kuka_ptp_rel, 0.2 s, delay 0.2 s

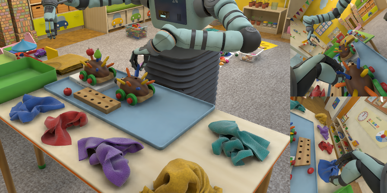R joints 77 56 -37 79 108 -90 22, 639 -215 266, -1 0 -100, 77 64 0, 32, tips 13 17 105, 20 61 105, 5 62 106. L joints 58 64 -47 112 114 -57 -9, 472 108 151, -1 -23 -97, -27 94 -22, 5, tips 13 -31 105, 20 -48 105, 5 -49 106. Torso joints 192. Base. Camera 1284 852 609, -66 -58 -47, -65 76 -1

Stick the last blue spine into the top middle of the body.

L: PTP_REL {A1 0.14, A2 -0.27, A3 -0.13, A4 -0.19, A5 -0.19, A6 -0.01, A7 0.11}
L: GRIP(0.0)
